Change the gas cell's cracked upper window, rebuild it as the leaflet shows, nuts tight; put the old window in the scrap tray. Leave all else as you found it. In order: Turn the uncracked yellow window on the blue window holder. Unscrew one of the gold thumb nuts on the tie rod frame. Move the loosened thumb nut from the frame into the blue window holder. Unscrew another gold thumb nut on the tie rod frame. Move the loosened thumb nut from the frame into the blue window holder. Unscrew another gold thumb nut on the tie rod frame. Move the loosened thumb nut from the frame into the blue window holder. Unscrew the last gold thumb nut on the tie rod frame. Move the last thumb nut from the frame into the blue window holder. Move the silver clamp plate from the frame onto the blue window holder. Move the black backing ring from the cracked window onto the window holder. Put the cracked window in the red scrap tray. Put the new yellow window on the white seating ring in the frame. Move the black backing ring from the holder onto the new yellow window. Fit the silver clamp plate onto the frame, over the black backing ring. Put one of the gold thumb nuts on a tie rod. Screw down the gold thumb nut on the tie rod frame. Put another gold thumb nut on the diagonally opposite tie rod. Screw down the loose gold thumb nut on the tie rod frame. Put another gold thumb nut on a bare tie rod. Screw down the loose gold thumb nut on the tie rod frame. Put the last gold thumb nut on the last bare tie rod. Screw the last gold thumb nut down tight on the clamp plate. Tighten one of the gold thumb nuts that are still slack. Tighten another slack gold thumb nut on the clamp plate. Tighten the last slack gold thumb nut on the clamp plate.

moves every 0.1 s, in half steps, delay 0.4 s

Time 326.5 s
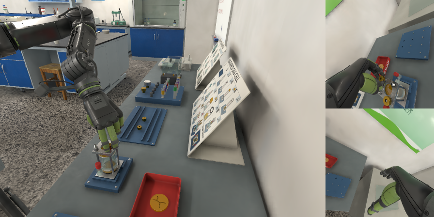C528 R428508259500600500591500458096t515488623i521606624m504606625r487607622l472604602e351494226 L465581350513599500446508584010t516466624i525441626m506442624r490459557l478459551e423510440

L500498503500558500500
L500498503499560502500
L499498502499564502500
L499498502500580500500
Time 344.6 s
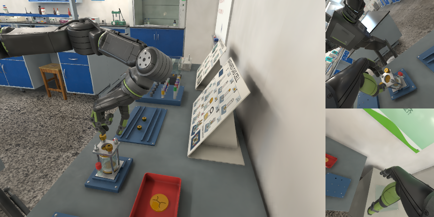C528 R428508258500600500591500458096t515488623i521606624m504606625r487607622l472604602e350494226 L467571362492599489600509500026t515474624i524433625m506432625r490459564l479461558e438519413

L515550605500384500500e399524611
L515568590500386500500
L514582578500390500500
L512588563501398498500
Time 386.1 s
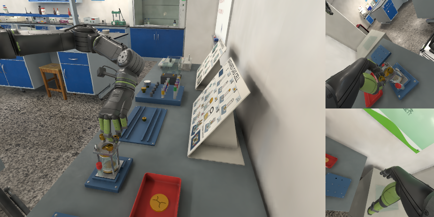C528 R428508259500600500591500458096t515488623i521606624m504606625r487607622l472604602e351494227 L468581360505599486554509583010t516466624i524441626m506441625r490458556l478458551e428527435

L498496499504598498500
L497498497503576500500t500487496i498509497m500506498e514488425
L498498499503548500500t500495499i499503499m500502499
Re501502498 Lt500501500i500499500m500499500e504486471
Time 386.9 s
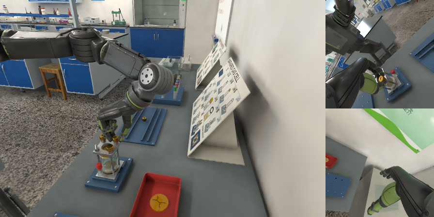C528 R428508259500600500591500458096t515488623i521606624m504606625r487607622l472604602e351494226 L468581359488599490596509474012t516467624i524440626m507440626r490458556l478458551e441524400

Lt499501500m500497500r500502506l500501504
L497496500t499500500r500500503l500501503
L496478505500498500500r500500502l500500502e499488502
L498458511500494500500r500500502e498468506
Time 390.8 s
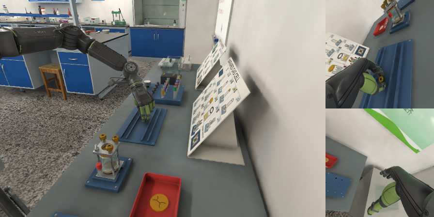C528 R428508259500600500591500458096t515488623i521606624m504606625r487607622l472604602e351494226 L479608431514599497450509586016t515469624i524439626m507438625r490460566l478461559e398527461

Lt502484495m500507497r500500497l501499497
L496492499t501484495i498509497m500508497r500500497
L496484499l501500498
L497468495501492498500r500500497l500500498
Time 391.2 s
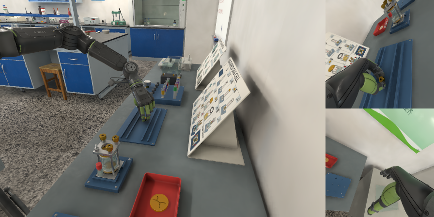C528 R428508259500600500591500458096t515488623i521606624m504606625r487607622l472604602e351494226 L479608431514599497450509586011t515467624i524442625m506440625r490460564l479460558e398527461

L495450488500478500500
L491438479500466500500r500499497l500500498
L488436468500460500500e460496516
L489438461500458500500r500499498l500499498e467496514
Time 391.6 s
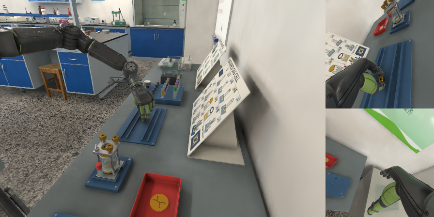C528 R428508259500600500591500458096t515488623i521606624m504606625r487607622l472604602e351494226 L479607432514599497450509586011t515467624i524442625m506441625r490460561l479460556e397527462

L490440460500456500500
L489448461500454500500
L489456461500454500500r500499499l500499499
L489460461500452500500
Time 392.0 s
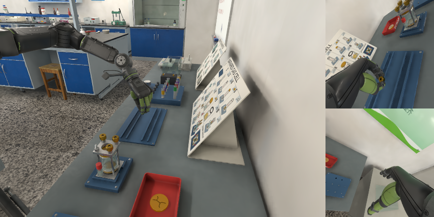C528 R428508259500600500591500458096t515488623i521606624m504606625r487607622l472604602e351494226 L477594426513599501429509570011t515467624i524442625m506441625r490459558l479460553e387526466

L489458461500452500500
L488458455500448500500r500499499
L483460440500436500500
L479458426500424500500
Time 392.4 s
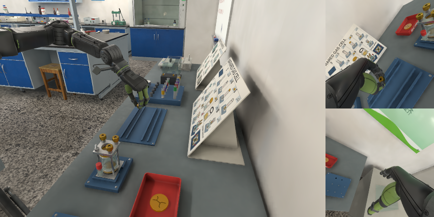C528 R428508259500600500591500458096t515488623i521606624m504606625r487607622l472604602e351494227 L475584418512599506410508543011t515467624i524442625m506441625r490459557l478458552e386525466

L475460415500416500500
Re500500500 L470468403500408500500e649492386
L467478395502406501500e646484359
L469486407503420503500e611456363
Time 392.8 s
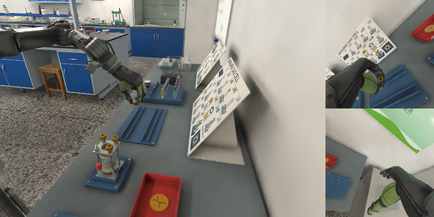C528 R428508259500600500591500458096t515488623i521606624m504606625r487607622l472604602e351494227 L473577409509599510401508508011t515467624i524442625m506441625r490458556l478458551e393525463

L472496428502438504500e569430383
L476496442502444501500e546424395
L475496444502444501500e535436395
L470498421500438503500e531448376
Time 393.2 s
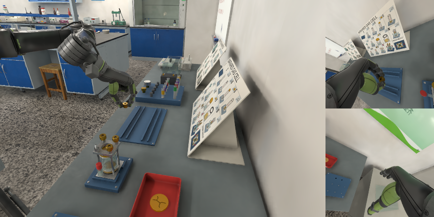C528 R428508259500600500591500458096t515488623i521606624m504606625r487607622l472604602e351494227 L467570386501599513421508439011t515467624i524442625m506441625r490458556l478458551e428521435

L466500396499430502500e524460356
L464510398500438500500e513474366
L468520417500456500500e502484393
L478528452499476502500e498490429
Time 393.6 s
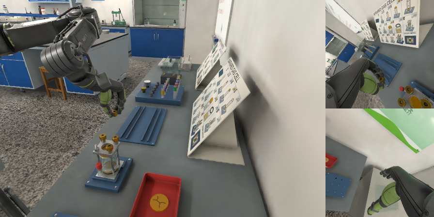C528 R428508259501600500591499458096t515488623i521606624m504606625r487607622l472604602e351494227 L462569372494599513454509411011t515467624i524442625m506441625r490458556l478458551e437507411

L490530484499490502500e496494462
L499520502e499498483
L499506504
hold
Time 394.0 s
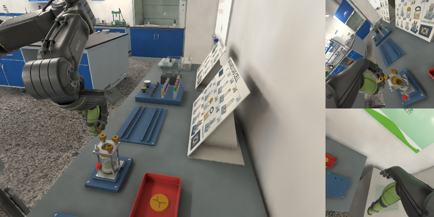C528 R428508258500600500591500458096t515488623i521606624m504606625r487607622l472604602e351494227 L456573352490599510493509401011t515467624i524442625m506441625r490458556l478458551e438502388

hold
hold
L499498502
hold
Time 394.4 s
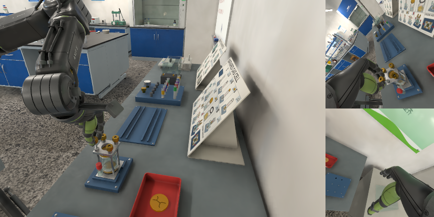C528 R428508259501600500591499458096t515488623i521606624m504606625r487607622l472604602e351494226 L455576351489599509495509401011t515467624i524442625m506441625r490458556l478458551e438501386

L499500504
hold
L499498504t500484495
hold
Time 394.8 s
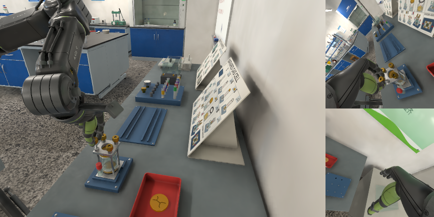C528 R428508259500600500591500458096t515488623i521606624m504606625r487607622l472604602e351494226 L455576351489599509495509401011t515467624i524442625m506441625r490458556l478458551e438501386

hold
L498500499
L500502497
L500500497
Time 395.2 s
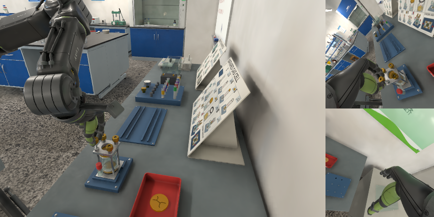C528 R428508259500600500591500458096t515488623i521606624m504606625r487607622l472604602e351494226 L456577351489599509495509401011t514467624i524442625m506441625r490458556l478458551e438501386

hold
hold
hold
hold
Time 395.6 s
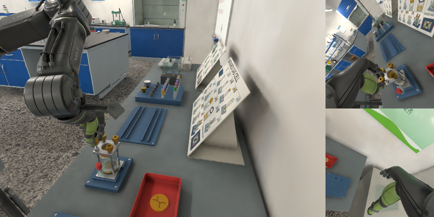C528 R428508259500600500591500458096t515488623i521606624m504606625r487607622l472604602e351494226 L456577351489599509495509401011t514467624i524442625m506441625r490458556l478458551e438502386

L499500502
L499502502
L497504503
L496506502
L497506500
hold
L499500502
